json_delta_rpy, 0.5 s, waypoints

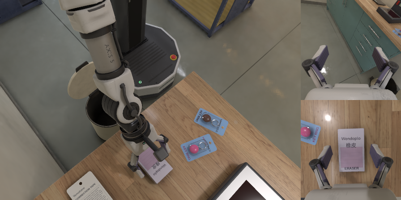R 661 -549 949, 55 1 -84, 1 -100 0, 84. L 581 315 1059, 78 -53 -32, -46 -84 28, 96. Camera 710 -659 1593, -27 32 -91, 67 74 6

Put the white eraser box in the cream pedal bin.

{"right": {"position": {"x": -1.2, "y": -0.3, "z": -14.0}, "rotation": {"roll": -0.1, "pitch": 0.1, "yaw": 0.0}}, "left": {"position": {"x": -1.0, "y": -0.1, "z": 0.4}, "rotation": {"roll": -0.1, "pitch": -0.1, "yaw": 0.0}}}
